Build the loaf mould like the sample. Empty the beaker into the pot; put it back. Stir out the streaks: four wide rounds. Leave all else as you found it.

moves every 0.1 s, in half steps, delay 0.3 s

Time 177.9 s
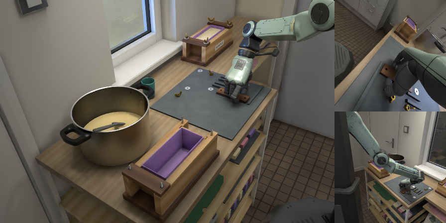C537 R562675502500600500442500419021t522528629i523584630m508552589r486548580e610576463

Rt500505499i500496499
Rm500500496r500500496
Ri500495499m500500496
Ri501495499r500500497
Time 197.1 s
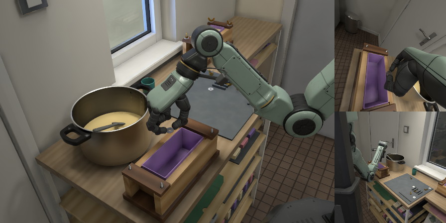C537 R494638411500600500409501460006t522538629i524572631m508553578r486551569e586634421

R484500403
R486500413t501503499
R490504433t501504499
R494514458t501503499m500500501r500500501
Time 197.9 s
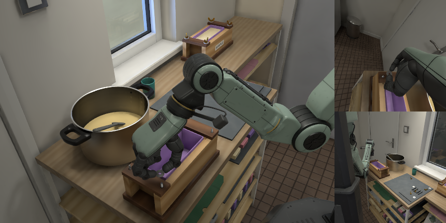C537 R488640376500600500408500460006t523538629i524572631m508553578r486551570e582632405

Rm500500502
hold
hold
hold
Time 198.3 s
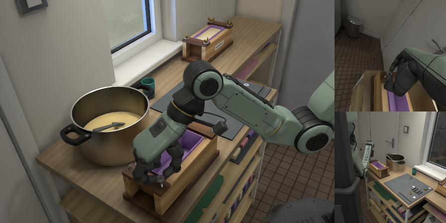C537 R488643375500600500408500460006t523537629i524572631m508553581r486550572e584633405

R500502500
R500506500
R500508500500502498500
R500510500
R500510500502500498500
R500510500
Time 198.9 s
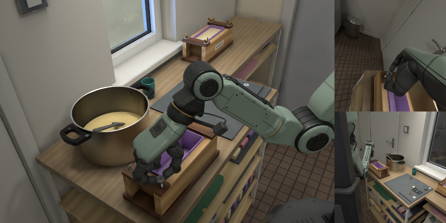C537 R488643375500600500408500460006t523537629i524572631m508553582r486550572e584633405

R500510500
R500512500
R500510500
R500510500
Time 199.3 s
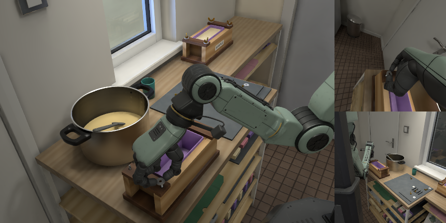C537 R488646376502600500408502461006t523537629i524572631m508553582r486550572e584633405

R500514500
R500500500
Rt500503500i501496498
Rm500500499
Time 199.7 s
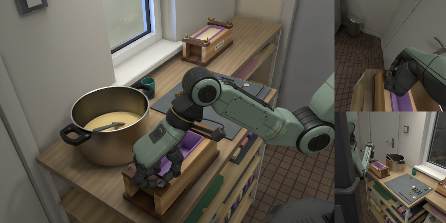C537 R488647375501600500408501461006t523538628i524572631m508553582r486550572e585634405

hold
hold
hold
Ri500497499
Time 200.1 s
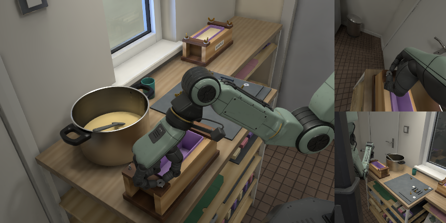C537 R488647376502600500408502461005t522538629i524571630m508553581r486550572e585634405

R502496500
R502492500m500500501
R500488500r500500501
R500484500
R500486500
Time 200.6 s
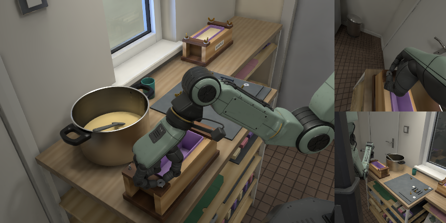C537 R488647376502600500408502461005t522538629i524571631m508553581r486550572e585634405

R498488500
hold
hold
hold
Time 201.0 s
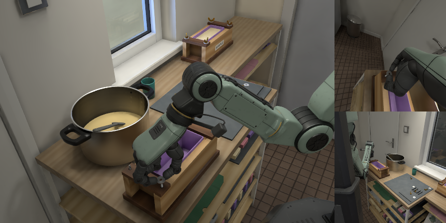C537 R488644375502600500408502461005t522538629i524571631m508553582r486550573e584633405

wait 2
R502502500
R502504500
R502506500
R502508502500500498500
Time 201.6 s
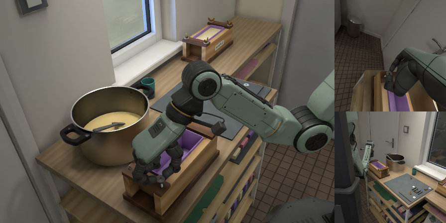C537 R488643376502600500408502461005t522538629i524571631m508553582r486550573e583633405

R500508502
R500510500
R500510500
R500510500
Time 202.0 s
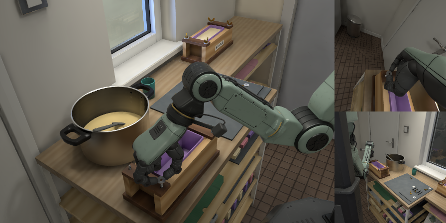C537 R488644376502600500408502461005t522538629i524571631m508553582r486550573e584633405

R500510500
R500512500
R500512500
R500512500
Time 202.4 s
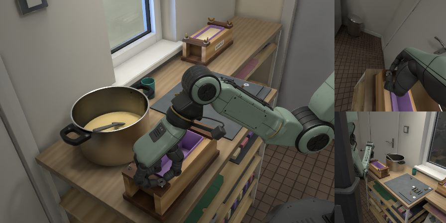C537 R488646376503600500408502461005t522538629i524571631m508553582r486550573e585634405

R500510500
hold
R500500500
hold
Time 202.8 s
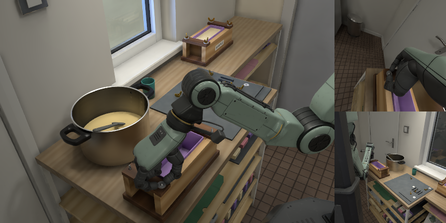C537 R488649376503600500408502461005t522538629i524571631m508553582r486550573e586634405

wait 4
Rt500502500
Rt500501500i500499500
Rt500500499i500501500
Rt500499500
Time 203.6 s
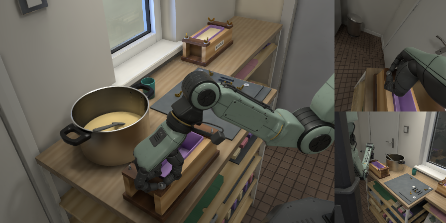C537 R488650376503600500408502461005t522538629i524571631m508553582r486550573e586634405

hold
Rt500498500i500502500
Rt500497500i500502500
Rt500494500i499507500m500500501r500500501
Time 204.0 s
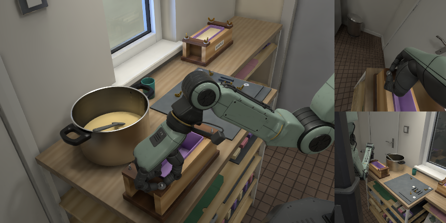C537 R488650376503600500408502461006t522537629i524572631m508553582r486550573e586634405

Rt500496500i499507500m500500504r500499504
Rt500498500i499506500m500499506r500499505
Ri499504500m500500506r500499505
Rm500500504
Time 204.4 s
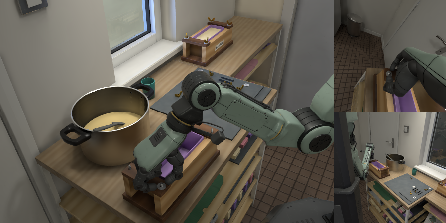C537 R488650376503600500408502461013t522533629i524576630m508553582r486550573e586634405

hold
R500492500r500500501
R500480500t500499500i500502501
R503462506500504500500t500498500i500501500
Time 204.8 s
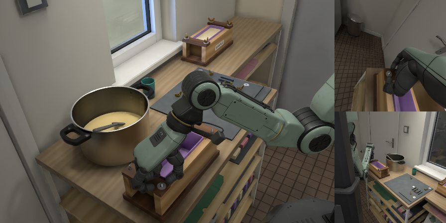C537 R488650376503600500408502461015t522532629i523581630m508553589r486548579e586634405

R507446517500508500500
R510450535500510500500t500499500
R516470556500512500500
R524488575500514500500
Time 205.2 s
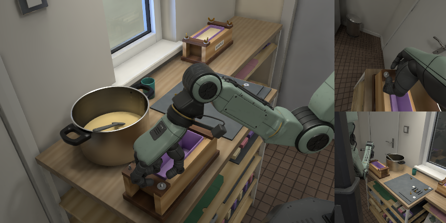C537 R489645376503600500408502462017t522531629i523582631m508553589r486548580e585633405

R529496590500518500500
R532500598500518500500
R532500598500518500500
R532502598502518498500
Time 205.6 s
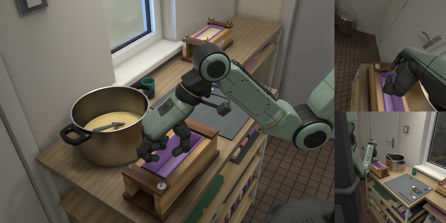C537 R493638390502600499404501472018t522531629i523582630m508553589r486548580e585634409

R533502600502520498500
R532500598502520500500
R532500598502518500500
R533500600502518500500
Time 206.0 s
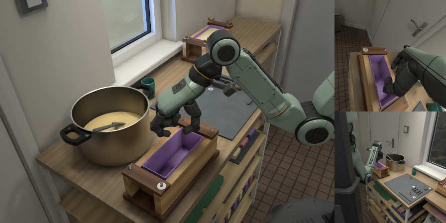C537 R501638412502600499401501486018t522531629i523582630m508553589r486548580e592637416

R531500600502518500500
R530502598502518500500
R532500598502520500500
R532500598502520500500
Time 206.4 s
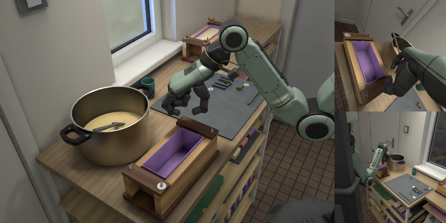C537 R508638434501600499400501501018t522531629i523582630m508553589r486548580e597639423

R532500598502518500500
R530504598502518500500
R530508598502520500500
R532514596502520500500
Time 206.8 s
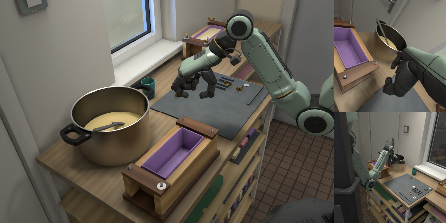C537 R515638455500600499401501515018t522531629i523582630m508553589r486548580e601640429

R532522594502520500500
R531532592502520500500
R529538590502518500500
R529544588502518500500
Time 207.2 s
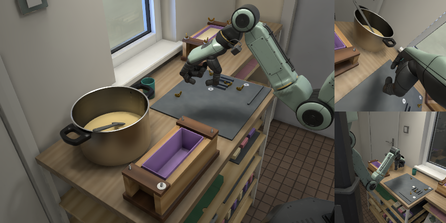C537 R522640477500600499404500529018t522531629i523582630m508553589r486548580e604640435

R528548586502520500500
R528550586502520500500
R526548587502518500500
R525544579502516502500
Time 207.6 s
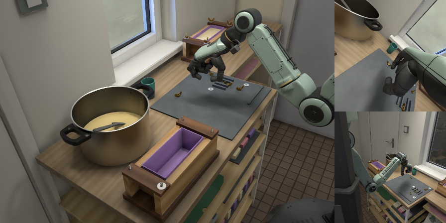C537 R529649497500600499410501543018t522531629i523582630m508553589r486548580e608640439

R521542567502516502500
R515536548504512499500
R509528527504506499500
R502524510502502500500
